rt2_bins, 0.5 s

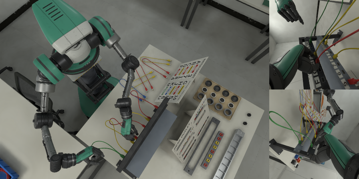R 635 -327 315, 78 21 -59, -25 97 1, 16, tips 15 25 125, 15 68 125, 6 44 74, -10 40 66, -21 39 59. L 681 -108 290, 74 15 -65, -20 98 -1, 11, tips 16 -28 124, 15 -65 125, 7 -44 67, -10 -42 59, -22 -41 52. Base. Camera 754 -177 1310, -26 25 -93, 71 71 0

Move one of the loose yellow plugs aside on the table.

0 89 187 109 129 127 136 213 128 128 128 128 128 128 128 128 128 128 128 128 128 128 128 87 162 146 127 136 129 215 128 131 128 129 126 129 127 130 132 128 129 131 128 130 129 128 128 128
